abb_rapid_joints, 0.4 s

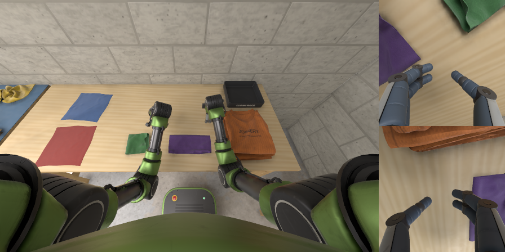R joints -13 16 103 -9 -80 -167, 599 -122 82, 0 0 -100, -100 2 0, 40, tips 0 -29 146, 12 28 146, -12 28 147. L joints -13 9 113 -37 -96 -126, 542 184 87, 9 0 -100, 61 79 5, 36, tips 0 27 146, 12 -26 147, -12 -26 147. Torso joints 580. Base. Head 0 58. Camera 103 0 771, 53 0 -85, 0 -100 0
T_ROB_R: MoveAbsJ [-12.7,16.0,103.3,-9.0,-80.1,-167.5], vmax, fine, tool0;
T_ROB_R: g_MoveTo 39.5;
T_ROB_R: Set_thumb [0.0,-28.9,145.6];
T_ROB_R: Set_index [11.5,27.6,146.5];
T_ROB_R: Set_middle [-11.5,27.8,146.6];
T_ROB_L: MoveAbsJ [-13.1,9.1,112.9,-36.9,-95.9,-125.8], vmax, fine, tool0;
T_ROB_L: g_MoveTo 35.6;
T_ROB_L: Set_thumb [0.0,27.0,145.7];
T_ROB_L: Set_index [11.5,-25.9,147.0];
T_ROB_L: Set_middle [-11.5,-25.6,146.6];
Set_torso [580.1];
Set_base [0.0,0.0,0.0];
Set_head [0.0,58.0];

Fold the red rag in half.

T_ROB_R: MoveAbsJ [-12.4,17.5,100.7,-9.2,-79.1,-167.1], vmax, fine, tool0;
T_ROB_R: g_MoveTo 39.3;
T_ROB_R: Set_thumb [0.0,-28.5,145.6];
T_ROB_R: Set_index [11.5,27.8,146.5];
T_ROB_R: Set_middle [-11.5,27.7,146.6];
T_ROB_L: MoveAbsJ [-13.2,12.4,108.4,-27.4,-87.2,-140.5], vmax, fine, tool0;
T_ROB_L: g_MoveTo 37.6;
T_ROB_L: Set_thumb [0.0,27.6,145.6];
T_ROB_L: Set_index [11.5,-26.9,147.0];
T_ROB_L: Set_middle [-11.5,-26.7,146.6];
